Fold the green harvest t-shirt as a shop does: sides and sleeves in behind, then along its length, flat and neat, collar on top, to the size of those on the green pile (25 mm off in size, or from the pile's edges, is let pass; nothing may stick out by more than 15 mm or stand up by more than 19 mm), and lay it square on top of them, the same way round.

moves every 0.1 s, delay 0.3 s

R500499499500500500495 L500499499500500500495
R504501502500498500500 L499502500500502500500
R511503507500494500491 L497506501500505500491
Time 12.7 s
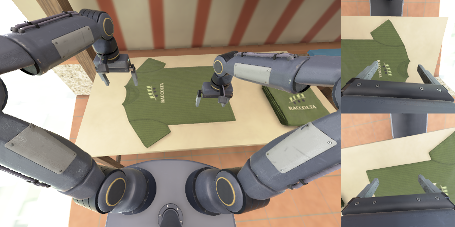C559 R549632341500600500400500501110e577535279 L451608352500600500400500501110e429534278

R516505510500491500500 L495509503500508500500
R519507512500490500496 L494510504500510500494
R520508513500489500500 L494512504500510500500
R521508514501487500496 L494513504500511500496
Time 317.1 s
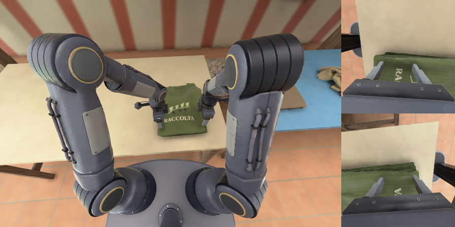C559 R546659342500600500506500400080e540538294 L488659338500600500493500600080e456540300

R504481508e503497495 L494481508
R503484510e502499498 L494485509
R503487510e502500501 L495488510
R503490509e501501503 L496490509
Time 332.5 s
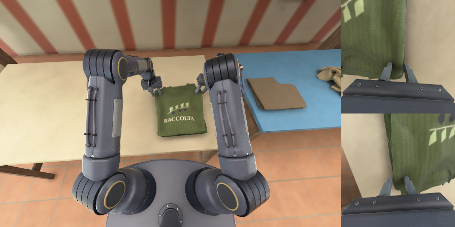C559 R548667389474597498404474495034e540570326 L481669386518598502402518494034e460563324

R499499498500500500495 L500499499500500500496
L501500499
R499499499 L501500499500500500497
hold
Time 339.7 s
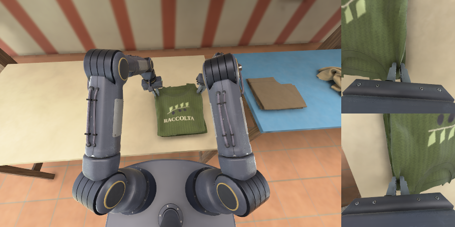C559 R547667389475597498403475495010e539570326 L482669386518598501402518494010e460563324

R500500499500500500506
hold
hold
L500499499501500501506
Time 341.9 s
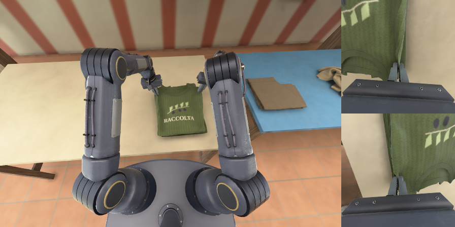C559 R547664389474596498404473494004e540569325 L481666386519598501402519494005e459562323

R500491500500500501500 L499491500500500498500
R500490501500499501500 L499490500
R500490502500499502500 L499489501501500498500
R500490503 L499489502501500497500
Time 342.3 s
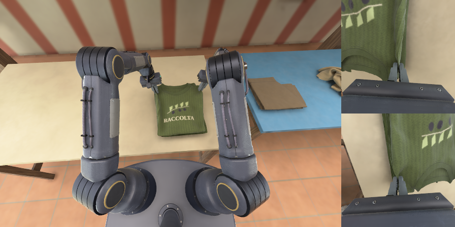C559 R547660389472596498404472494004e541567324 L481662386521598501402521493005e457560321

R500492504500500501500 L499491503
R500494505500500501500 L499494503500500498500
R500497505 L500497503
R500499505500500501500 L499499503
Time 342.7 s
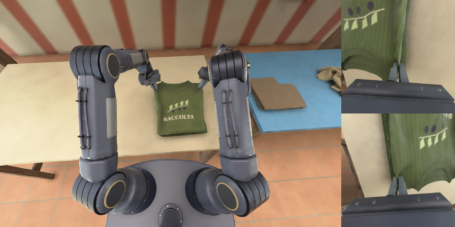C559 R547656391470595498405470494004e542566324 L481658388524597502403524494005e455559321

R499500505 L499500503
R499500504 L499500504
R500501504 L499500503
L500500501
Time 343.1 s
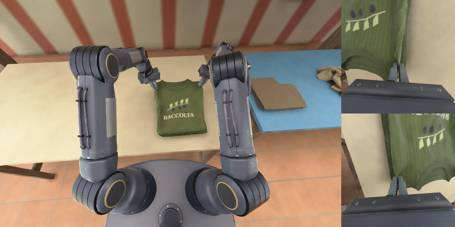C559 R547655393469595497405469494004e544568326 L481657389525597502404525494005e455560321

hold
R500498499501500500500 L500499499
hold
hold
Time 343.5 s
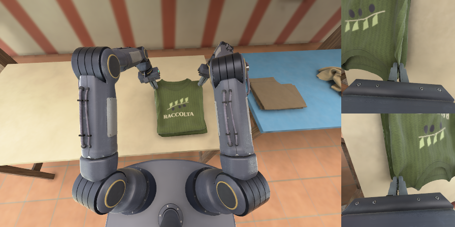C559 R547656395469595497405469494004e544570327 L481658390525597502404525493005e455561322

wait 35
R500501499500500501500 L500501499500500498500
R500504499500500502500 L500504500500500496500
R499506500500500503500 L500506500500500496500
R499507500500501503500 L500507500501500495500
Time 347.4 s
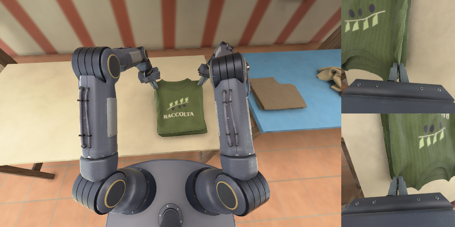C559 R547656395469595498405469494004e544569326 L481657391525597502404525494005e455561322

R500508500500501504500 L501508500501501494500
R499509500500500504500 L500508500500501494500
R499509500500500504500 L501509500500500494500
R499509499500500504500 L501509499501500494500
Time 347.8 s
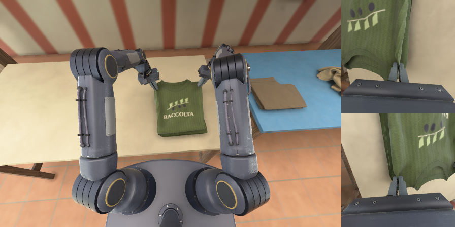C559 R547659395464593498407464495004e546572328 L481661391533594502406533494005e450563324

R499508499500500504500e503510505 L500509499501500495500
R499508498500500503500 L500508498500500495500
R499507499500500503500 L500507499500500496500
R499506499500500503512 L501505499500500497511
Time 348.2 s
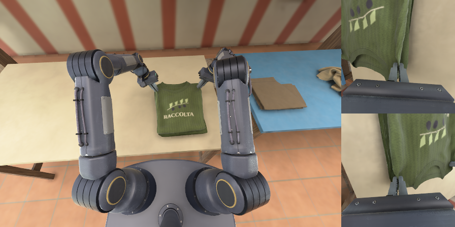C559 R546663395459591498409459495004e549575330 L481665391541591503409541495004e446567326

L500503499
hold
hold
hold
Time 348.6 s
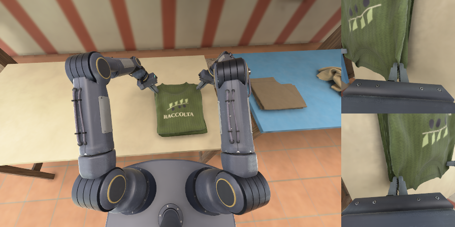C559 R546666395455589497411455495004e550577331 L481668391545589502411545495004e444569327

hold
R500499499500500500510 L500499499500500500510
R501498499 L499498499
R502497499500500500510 L498497499501500500510
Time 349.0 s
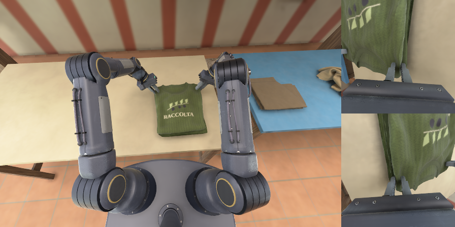C559 R546666395455589497411455495016e550577331 L481668391546589502411546495015e444569327

R503496499 L497496498
R503495499500500500508 L497495498500500500508
R504493499 L496493499
R505491499500500500506 L496490499500500500506
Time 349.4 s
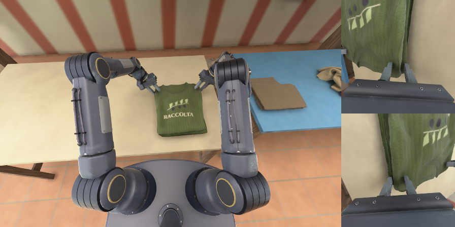C559 R547666395455589497411455495036e550577331 L481667391546589503411546495035e443568327

R505487499 L495487499
R505484499500500500506 L494484499500500500506
R506481499 L494482499
R506481499 L494481499
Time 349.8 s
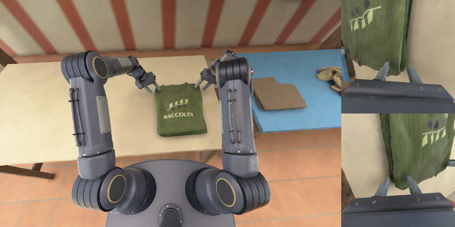C559 R549663395455589497411455495050e552575330 L479664391546589503411546495049e442566325

R504487499 L496487498
hold
hold
hold
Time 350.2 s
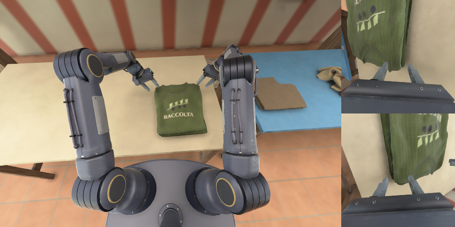C559 R551656395455589497411455495056e553573329 L477658391546589503411546495055e441563323

hold
hold
R500498500502497499524 L500498499501503501524
R500496500503493498500 L500496500502506502500
R499495500503491497500 L501495501503508503500
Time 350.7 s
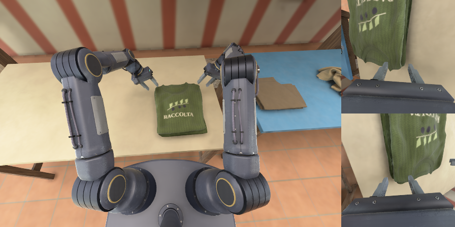C559 R551655395455589497411455495056e553572329 L476657391546589503411546495055e441563323

R500495500503491496500 L500494501503510504500
R500495501504490496500 L500494501504510505500
R500495501505489496500 L500494500504511505500
R500495500505488496500 L500494501504512505500
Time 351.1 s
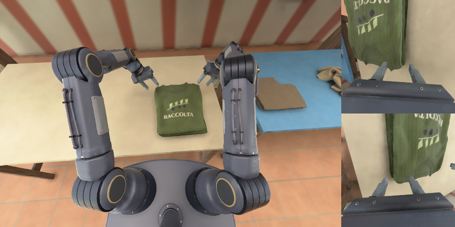C559 R551654396458591496411458484073e552572328 L476655391543590501410543505075e442563323

R500494501505487496500e493502501 L500494501504513505500
R500494502505487495500 L500494501504513505500
R499495501505486495500 L500493501505513505500
R499495500505486495500 L500494501505514506500
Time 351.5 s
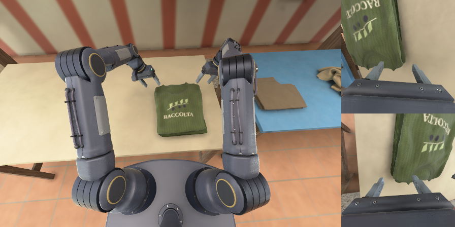C559 R551652397465593496413465466080e550571328 L476653392536593500409535523079e445562323

R500495500506486495500 L500494501505515506500
R500496501506485494500 L500495501505515506500
R499496501505484494500 L501496501505515506500
R499497501504484495500 L501496501504516506500
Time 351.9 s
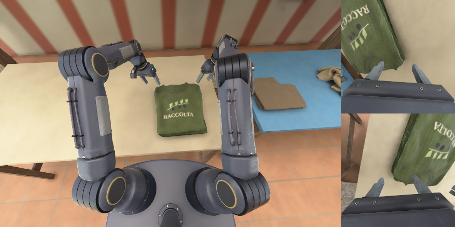C559 R551650398473596497420475446080e547569327 L476651393528596500414525544079e447561323

R499497500504483496500 L500497500503517505500e509503502
R499497499503483496500 L501497500502517504500
R499497499502483496500 L501497500502517504500
R499498500502483497500 L501497499502517504500
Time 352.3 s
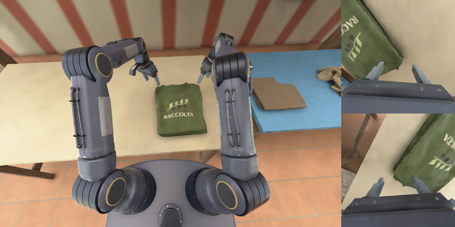C559 R551649399480598498432485429080e545569326 L477649394520598501423515562079e449561322

R499498500502483497500 L501497500502517504500
R499498499502484496500 L501497500501516504500
R498498499502484496500 L501497500501516504500
R499498499502485497500e493503501 L501498500502515504500
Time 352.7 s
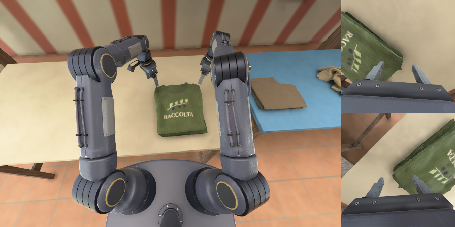C559 R550647399487599497455492411080e544568326 L477648394513599499444508583079e452562323

R499498500502486497500 L501499499501515503500
R499499500502487497500 L501499499501514503500
R499499500501487497500 L501498500501513503500
R499498499501488497500 L502498499501512503500
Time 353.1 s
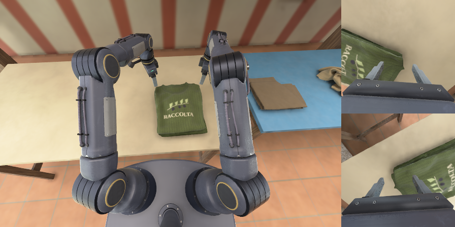C559 R550647399492600498475496403080e542568325 L477647395507600499463504593079e454563323

R498499499502489497500 L500499499502510503500
R499499499502490498500 L500499499501509502500
R499499499501492498500 L500498500501508502500
R500499499500495499500 L501499500501505501500
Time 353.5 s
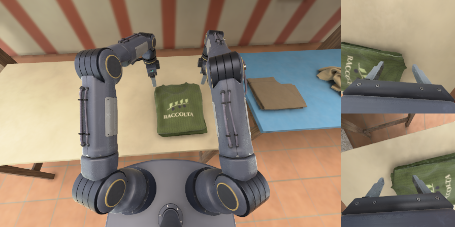C559 R549647399498600499496499400080e540567324 L478647395502600499484501599079e455563324

hold
L500499498500500500500
hold
R500500498
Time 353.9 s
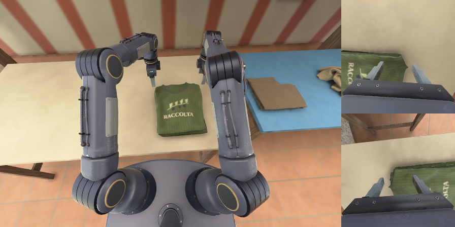C559 R549646400500600500507500400080e540567324 L478647395500600500494500600079e456563324

R500500493 L501500494
R499500487 L503500488
R498499482 L504500482
R497500479 L504500479
R497501477 L505501478
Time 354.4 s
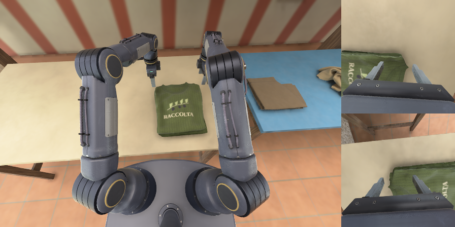C559 R549647398500600500506500400080e539564322 L478647393500600500494500600079e455561322

R497501476 L506501477
R497500477501500500500 L505500477
R498500478 L504500478
R498501481e494491490 L504500481
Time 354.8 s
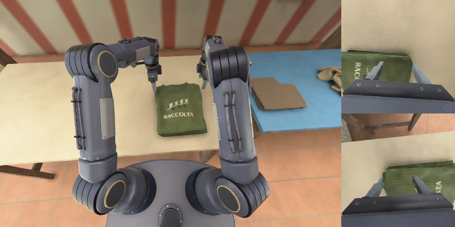C559 R548647389500600500506500400080e538557316 L481647385500600500494500600079e455555317

R498501485 L504500485
R499500492 L502500492
R500499496
hold
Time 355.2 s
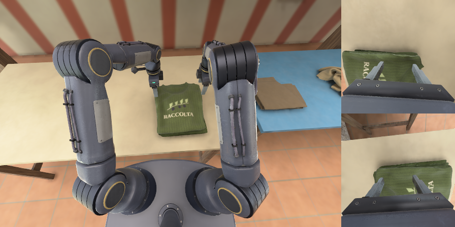C559 R547648381500600501506501400080e536552311 L483648377500600500494500600079e454551313

R500499499
R500500499
R499502498 L504501498
R498505496499501499500 L509503497
R498507495 L513504496
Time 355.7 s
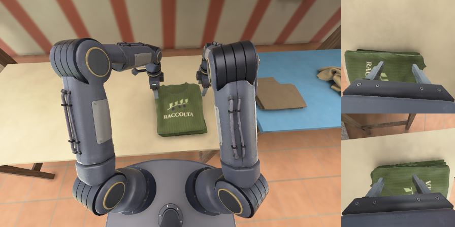C559 R546648379500600501506501400080e536551311 L483648375500600500494500600079e454550313

R498509495 L515505496
R498510495 L516506496
R497511495 L516506496
R497512495 L518507496
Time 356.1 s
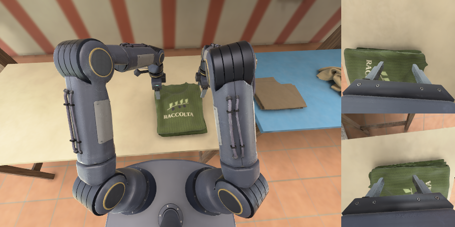C559 R546650378501600500505500400080e535552311 L486649375500600500494500600079e456551314

R498513495 L520509495
R499513496 L522510495
R499513498 L521510495
R499514498 L517511495
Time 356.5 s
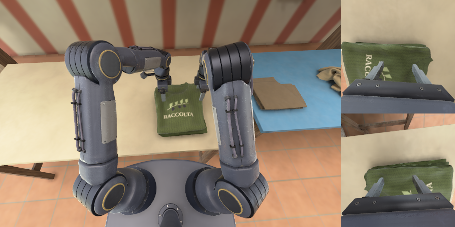C559 R545656376501600500505500400080e534554312 L495653373500600500494500600079e462553315

R500514498 L511512496
R500513499 L505514498
R500512499 L502515499
R500511499 L500516499
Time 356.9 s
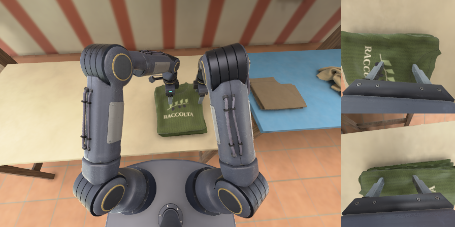C559 R544663376501600500505500400080e534556315 L503658371500600500494500600079e467556317

R500510499e497508506 L499516499
R500509499e497507505 L499514499
R499507499e499506505 L499512499
R500505499e500504504 L499507499
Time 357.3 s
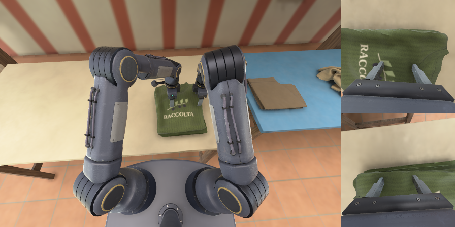C559 R544668376501600500505500400080e533559317 L504665371500600500494500600079e468560319

Re499503502
L500501499
hold
R500500499
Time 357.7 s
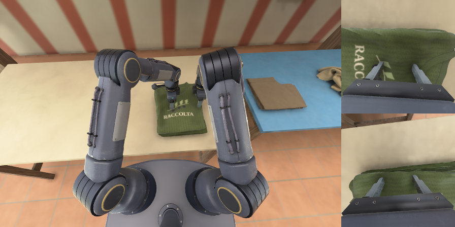C559 R544671376501600500505500400079e533560318 L504669371500600500494500600079e469561321

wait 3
R500494499 L499495499
R500488499 L499489499
R500484499 L499484499
R500482499500499500500 L499483499
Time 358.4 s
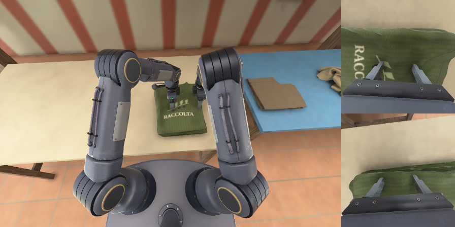C559 R544671376500600500505500400080e533559317 L504669371500600500494500600079e469561320

R500482499 L499482499500501500500
R499483499 L498482499
R496484498 L494481498
R492486497 L491481496
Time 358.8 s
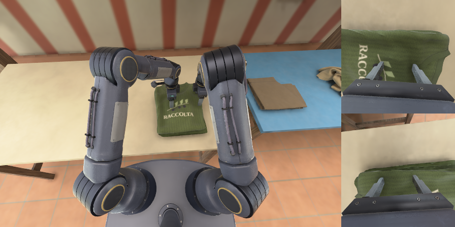C559 R544665376500600500506500400080e534557315 L503664371500600500494500600079e468558319

R485488494 L487482494
R479489492e488495491 L483482492
R477493491e486497492 L481484491
R476497491e487499493 L482486491
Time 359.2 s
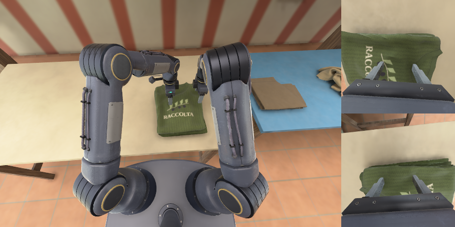C559 R542658375500600500506500400080e533553311 L501655370500600500495500600079e463553314

R476503492e487502495 L483488490
R476507492e487504497 L482489489
R481509493e489505500 L481490489
R488511495e492505502 L482491489
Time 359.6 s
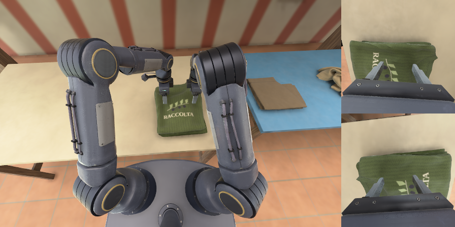C559 R532655372501600500506500400080e527552307 L493648367500600500495500600079e457547309

R494513497e495507505 L483492490
R498514498e498508507 L484493490
R500515499e499508508 L485495491
R501515499e499508508 L487496492
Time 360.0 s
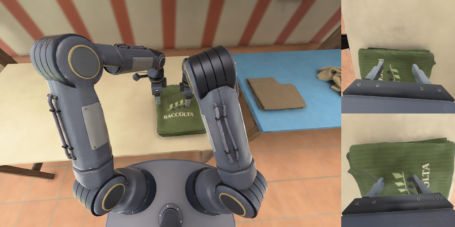C559 R525660369501600500506500400080e523554308 L485644363500600500495500600079e451543304

R501515499e498509508 L488496493
R500514499e498508507 L490497493
R500508499e499505505 L494498495
Re500503502
